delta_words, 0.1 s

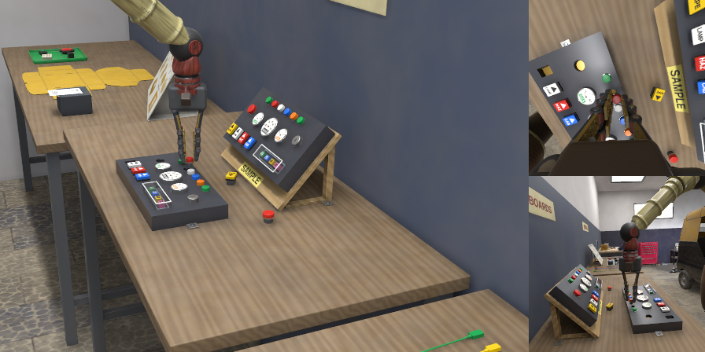R -177 604 1614, 1 100 0, 99 -1 10, 17. Camera 1545, 1 38 93, 100 -2 0

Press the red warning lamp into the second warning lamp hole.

R left 10 down 1 away 4 ccw 2 close 17
